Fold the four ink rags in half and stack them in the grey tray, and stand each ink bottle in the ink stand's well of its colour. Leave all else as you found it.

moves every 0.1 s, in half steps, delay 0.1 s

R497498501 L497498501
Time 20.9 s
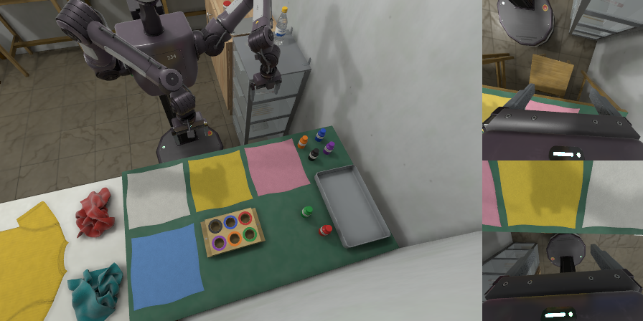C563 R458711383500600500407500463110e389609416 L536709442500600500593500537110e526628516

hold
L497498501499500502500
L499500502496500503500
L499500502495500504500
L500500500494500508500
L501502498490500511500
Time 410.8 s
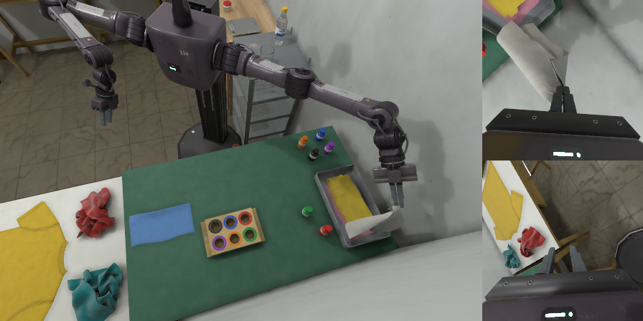C563 R359721407474587457521548585028e327638487 L632678301520550416582444487002e559653406

hold
hold
hold
hold
hold
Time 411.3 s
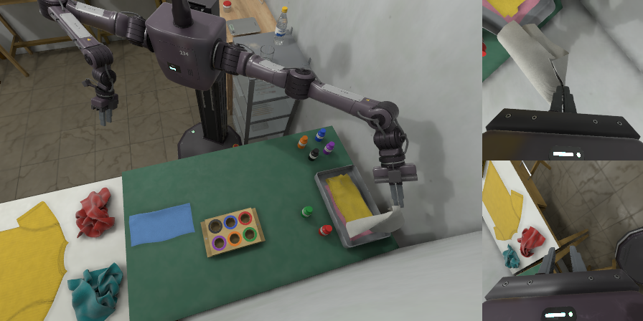C563 R359721407474587457521548585028e327638487 L632678301520550416582444487002e559653406

hold
hold
hold
hold
hold
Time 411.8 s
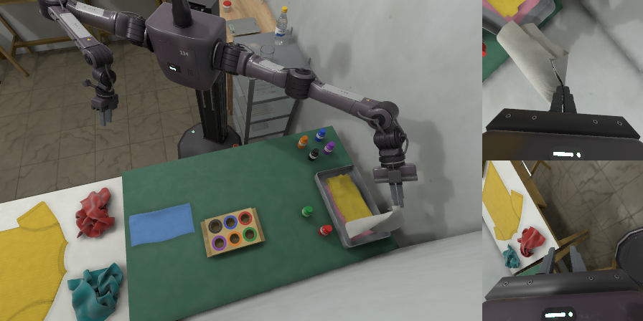C563 R359721407474587457521548585028e327638487 L632678301520550416582444487002e559653406

hold
hold
hold
hold
hold
hold
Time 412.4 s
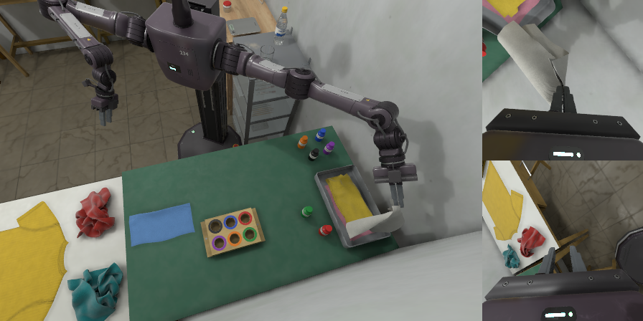C563 R359721407474587457521548585028e327638487 L632678301520550416582444487002e559653406

hold
L495498504497496505500
L495500504496492512500e511510510
L495500504493486517500
L495496504493484521500
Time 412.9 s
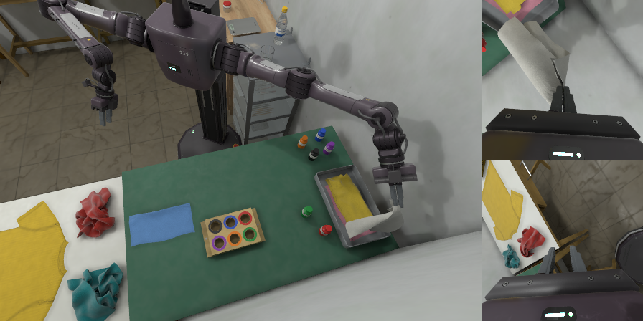C563 R358721407474587457521548585028e327638487 L632679301521550416587451493002e563656410

L499494506492482523500
L495494502491482525500
L495498504491482525500
L495498504492482523500
L497498505492482523500
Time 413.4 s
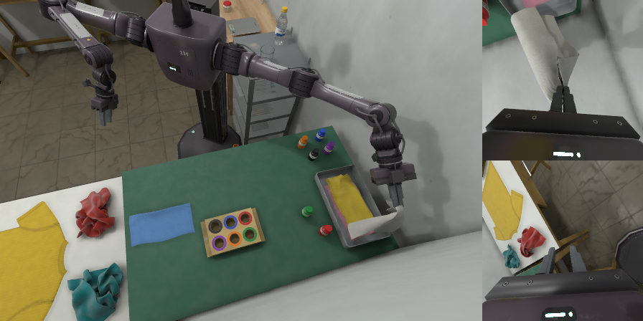C563 R358721407474587457521548585028e327638487 L632679301525549416595472512002e566660414

L496498503491482525500
L496498503491482525500
L496498503492482523500
L497498505494482524500
L495498504492482523500
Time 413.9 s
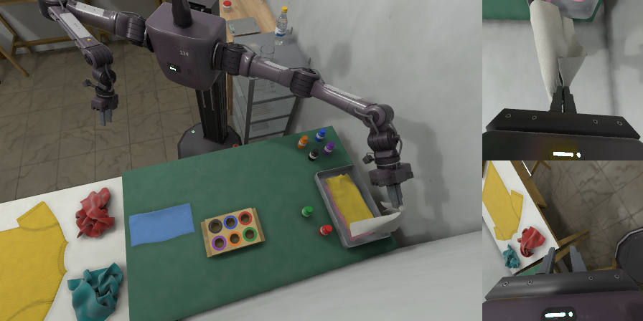C563 R359721407474587457521548585028e327638487 L632679301528550418595496530002e567661416

L496498503494486520500
L498498504495490513500
hold
L498496504499498502500
hold
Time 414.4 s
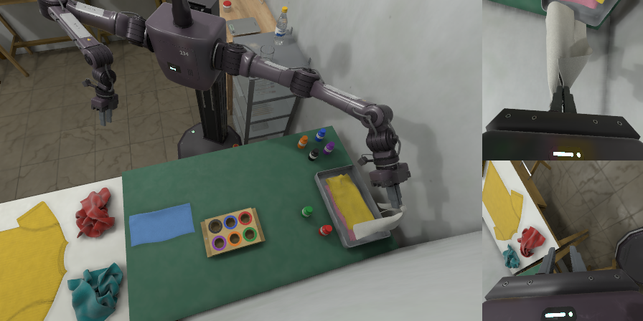C563 R359721407474587457521548585028e327638487 L632679301529550418592508538002e567662416

hold
hold
hold
hold
hold
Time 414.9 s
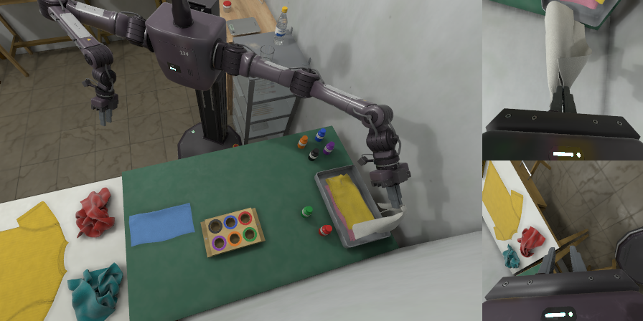C563 R359721407474587457521548585028e327638487 L632679301529550418592508538002e567662416

hold
hold
hold
hold
hold
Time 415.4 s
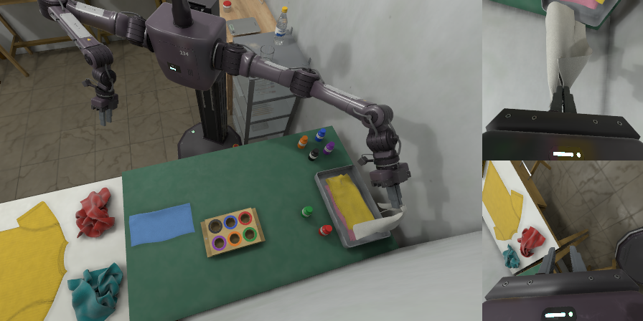C563 R359721407474587457521548585028e327638487 L631679301529550418592508538002e567662416

hold
hold
L497498505501504494500
L497496505504508488500
L499496506506514480500
L499496506506518476500
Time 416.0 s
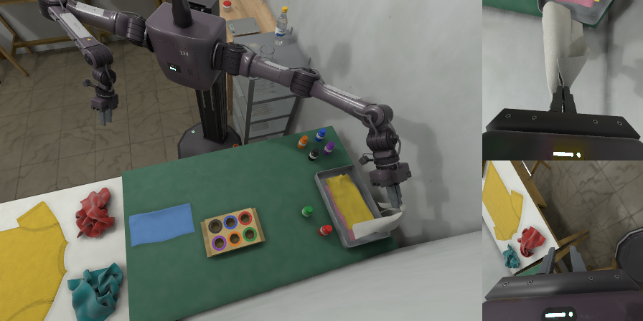C563 R359721407474587457521548585028e327638487 L631679302528550418595498532002e567662416

L501496507507518474500
L501496507507518474500
L499496506509518473500
L499498506509518473500
L499496506508518472500
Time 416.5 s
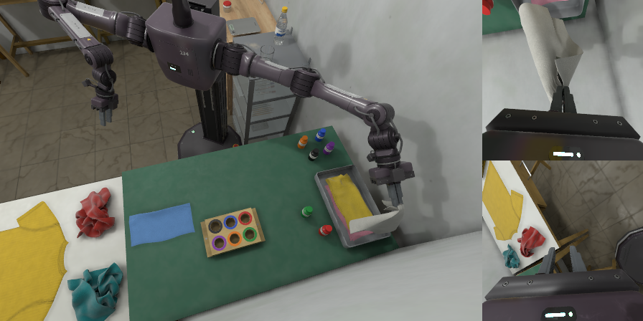C563 R359721407474587457521548585028e327638487 L632679302526549417595473514002e567662416

L499496506507518474500
L499496506507518474500
L499496506508520472500
L498496508508520472500
L499496506507518474500
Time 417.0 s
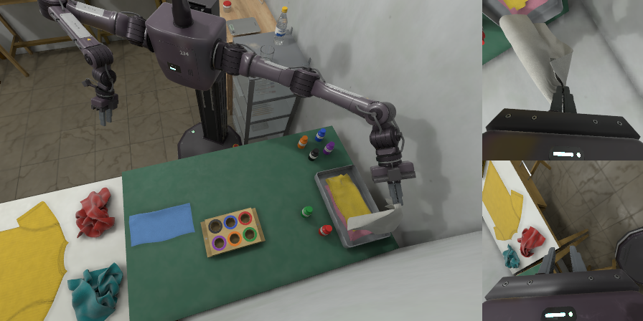C563 R359721407474587457521548585028e327638487 L632679303524549416586449494002e567661416

L499496506509518475500
L499496506509518473500
L498498508508518472500
L498498508507518474500
L501496507506514480500
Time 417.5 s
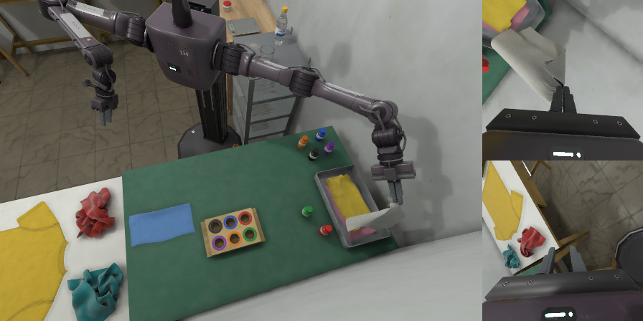C563 R359721407474587457521548585028e327638487 L633679304521550416568430476002e565659414

L499496506503510486500
L495496504502506492500
hold
hold
hold
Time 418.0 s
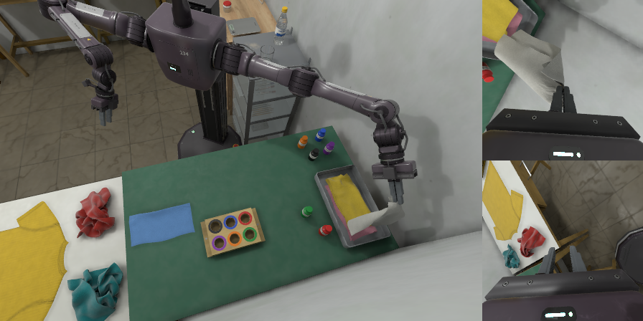C563 R359721407474587457521548585028e327638487 L633678304520550416562427471002e564657412

hold
hold
hold
hold
hold
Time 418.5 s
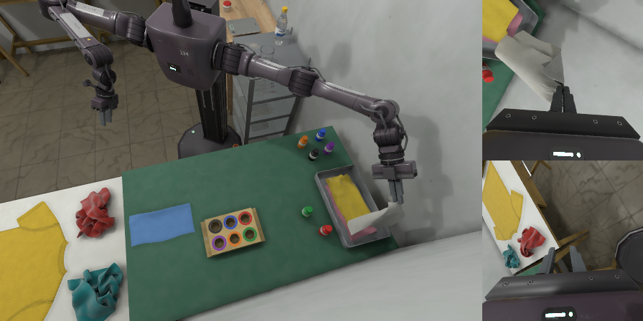C563 R359721407474587457521548585028e327638487 L633678304520550416562427472002e564657412

hold
hold
hold
hold
hold
hold
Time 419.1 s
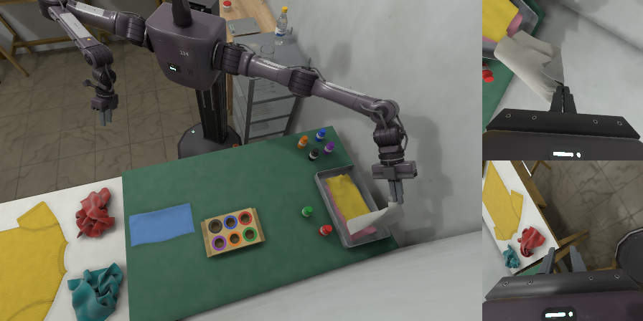C563 R359721407474587457521548585028e327638487 L633678304520550416562427472002e564657412

hold
L497498505501500498500
L494498511504502497500
L492496520507502495500
L490494531509502491500
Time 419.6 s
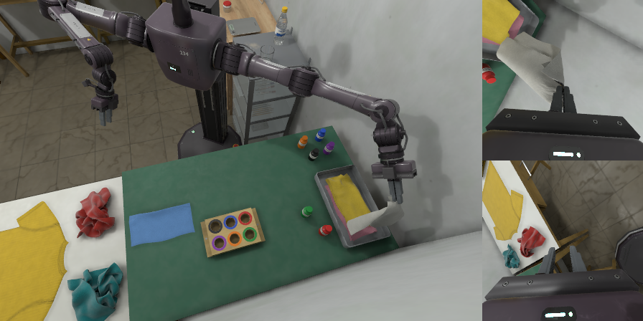C563 R359721407474587457521548585028e327638487 L632678306521552417560426469002e566658414

L490494540513502489500
L489494542515504488500
L486494540515504488500
L487496538515502488500
L488496539515502488500
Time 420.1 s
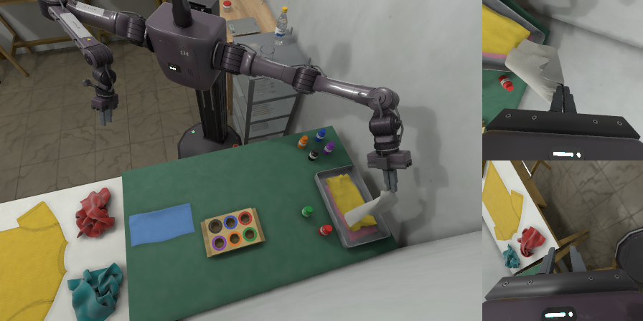C563 R359721407474587457521548585028e327638487 L630678316526560424551425457002e570664423

L490496540515504488500
L490494540515504490500
L491494534511502492500
L492496523508502493500
L496498512
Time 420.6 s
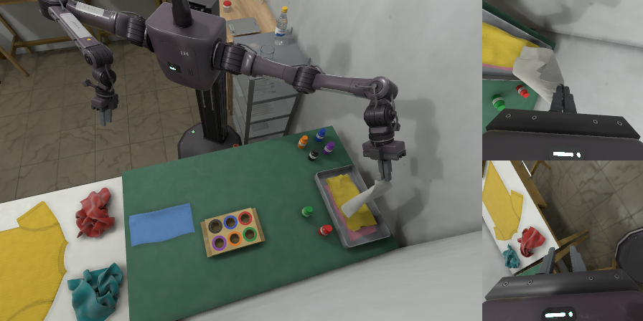C563 R359721407474587457521548585028e327638487 L628677325530566431542426447002e572667426

L497498505503500499500
hold
hold
hold
hold
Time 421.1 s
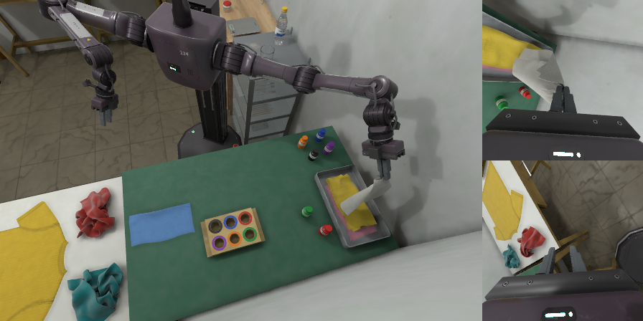C563 R359721407474587457521548585028e327638487 L628677325530567432542427446002e572667426

hold
L499498502
hold
hold
hold
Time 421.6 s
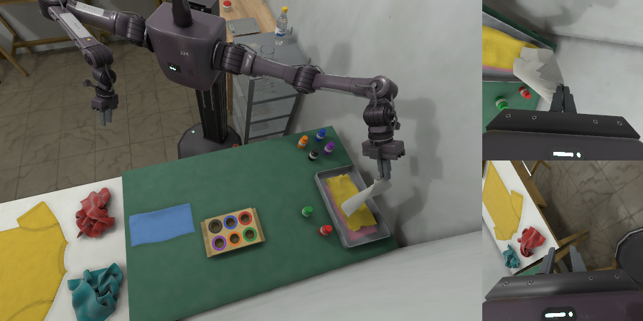C563 R359721407474587457521548585028e327638487 L628677325530567432542427446002e572667426

hold
hold
hold
hold
R498496504
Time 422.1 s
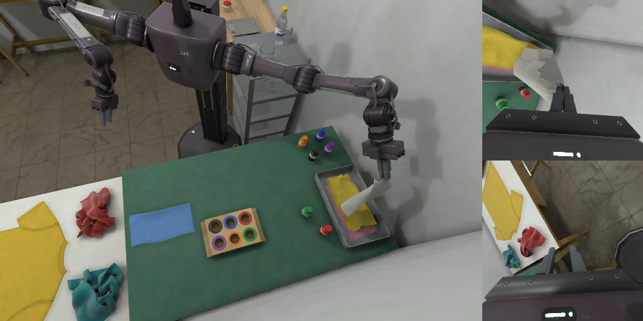C563 R359721407474587457521548585028e327638487 L628677325530567432542427446002e572667426

R498490504e502490496 Le501494503
R499486502e501482494 Le502492505
R499482502e501480494 L498498504e503490508
R498480504e500478496 Le503488508
R498476504e502474496 Le503486511
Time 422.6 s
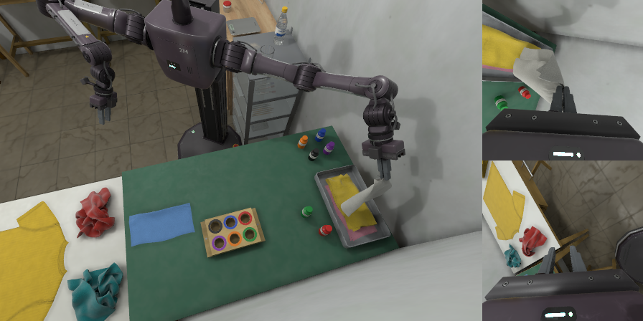C563 R358717407474587457521548585028e327634487 L628677325530567432542427446002e572665428

R498472504e502470496 Le503484511
R500468504e502468496 L498500504e502482513
R501466503e501464494 Le504478514
R499464502e501460494 Le503476515
R497460501e500458496 Le503472515
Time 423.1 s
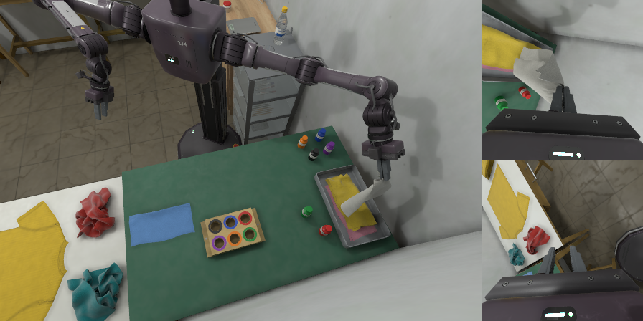C563 R359708407474587457521548585028e327625487 L628677325530567432542427447002e573660432

R498458504e502458496 Le501472514
R498458504e502458496 Le502472513
R498458504e502458496 Le501472512
R498456504e502458496 Le502470510
R499454502e501458498 Le502470510
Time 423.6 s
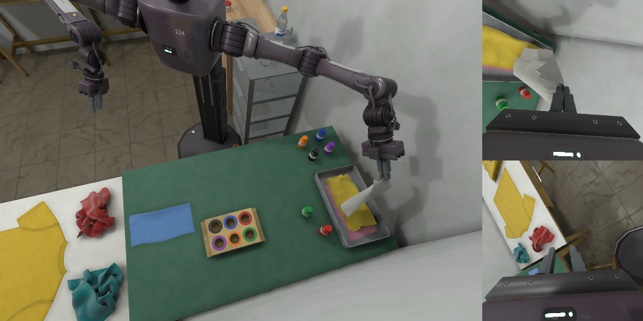C563 R359696407474587457521548585028e327614487 L628677325530567432542427446002e574652435

R499454502e501458498 Le502470510
R498456504e502458496 Le501470507
R498458504e502458496 Le501468507
R499460502e500460496 Le501468507
R499462502e501460494 Le500468504
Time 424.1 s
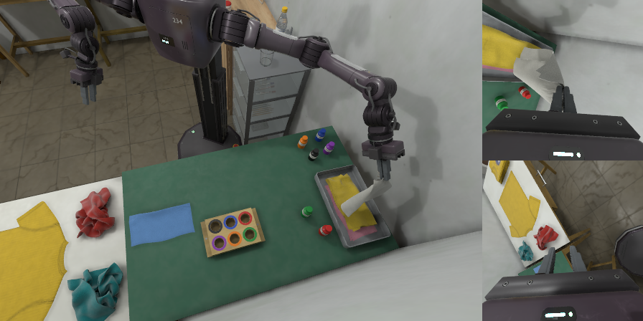C563 R359684407474587457521548585028e327603487 L628678325530567432542427446002e574644438

R498464504e501458494 Le500466504
R498466504e501458494 Le500464504
R498468504e499460493 Le499466502
R498472504e501466494 L498496504e499470502
R498476504e501472494 Le500474500
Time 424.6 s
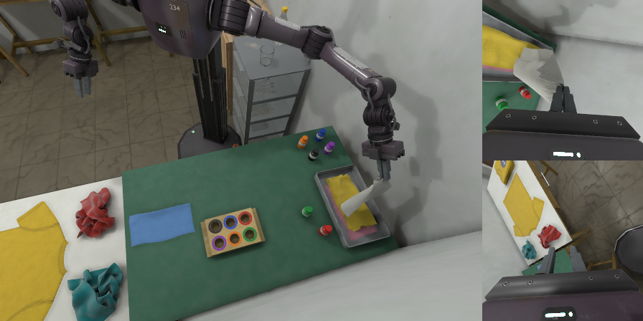C563 R359675407474587457521548585028e327593487 L628677325530567432542427447002e574635440

R498480504e500478496 Le500480500
R498482504e502480496 L498494504
R498486504e502486496
R498490504e502490496
hold
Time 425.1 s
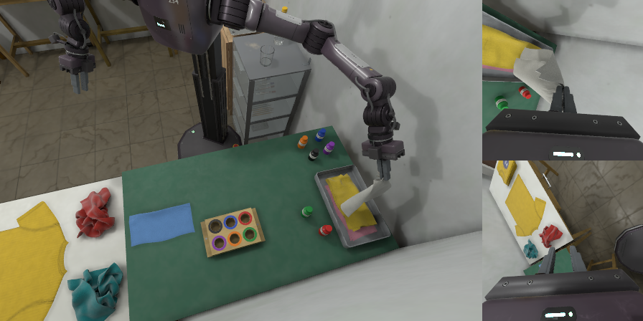C563 R359671407474587457521548585028e327589487 L628677325530567432542427446002e574631440

hold
L498496508504498502500
L497494514507498504500
L493496521512496507500
L493496526516494508500
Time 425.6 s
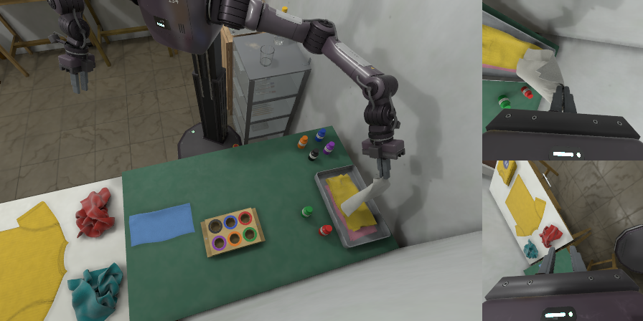C563 R359671407474587457521548585028e327588487 L627677327529571436545431444002e574630439

L492496528518494509500
L492496528517496511500
L492496528517496511500
L492496528518494509500
L492494528518494509500
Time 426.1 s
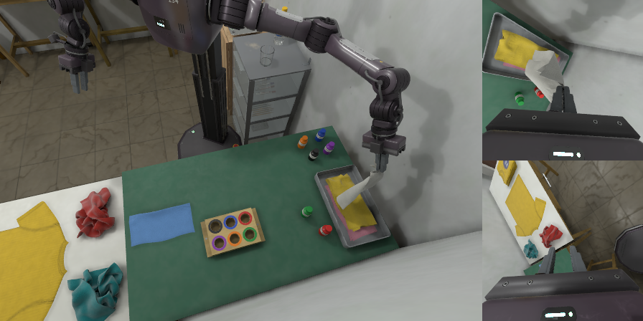C563 R359671407474587457521548585028e327588487 L626677334525583450554446436002e574626434

L494494529518494509500
L494496529519494510500
L492496528518494509500
L492494528518494509500
L491494529518496509500
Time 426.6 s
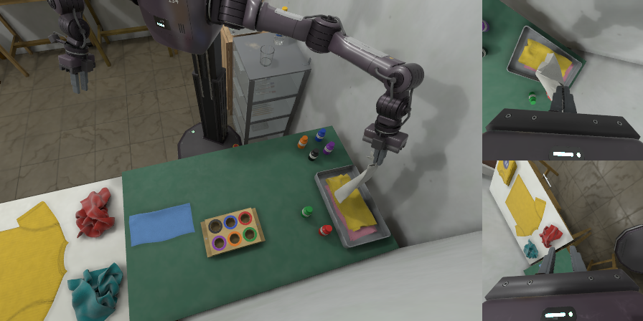C563 R358671407474587457521548585028e327588487 L624677341519592467562462431002e571619425

L491496529518496509500
L491496529518494509500
L492494523514494507500
L493494517511496506500
L496496512
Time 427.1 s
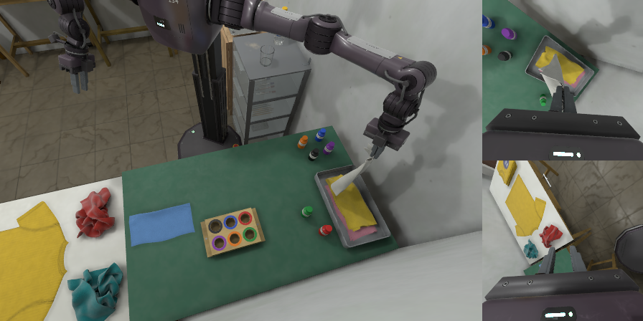C563 R358671407474587457521548585028e327588487 L623676346513597481568477430002e566612414

hold
R500498504
L496496507
hold
hold
